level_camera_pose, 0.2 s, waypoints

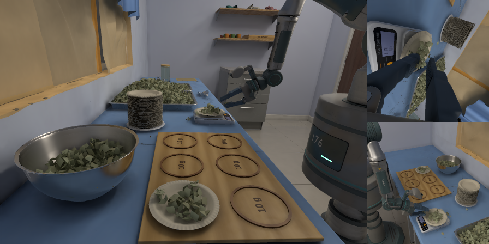R 203 231 994, -86 50 9, -50 -87 -2, 20. Base. Camera 342, 1 33 94, 100 -3 0
R551558499414550509450413498020 B500500500

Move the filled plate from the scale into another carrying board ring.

R560564501411545508455411503020
